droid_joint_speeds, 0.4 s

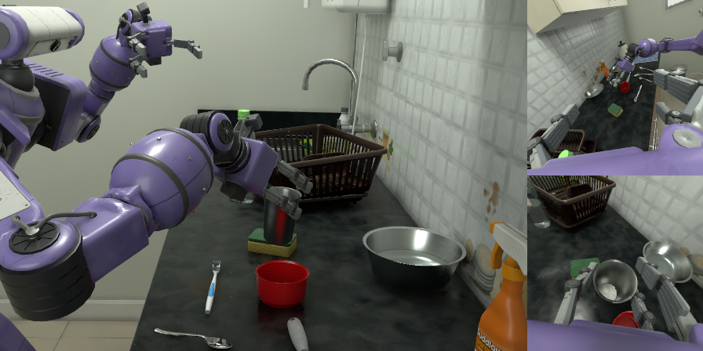R joints 77 73 -27 123 -108 56 18, 637 -61 168, 55 60 -58, 73 -68 0, 66. L joints 15 72 73 123 -44 75 -25, 396 279 385, 48 -84 -27, -88 -46 -12, 128. Torso joints 330. Camera 548 -1109 505, 5 96 -28, 100 -4 3

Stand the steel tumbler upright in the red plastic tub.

[-0.47, 0.46, 0.36, 0.00, 0.24, -0.25, -0.09, 0.50, 0.00, 0.00, 0.00, 0.00, 0.00, 0.00, 0.00, 0.00, 0.000]
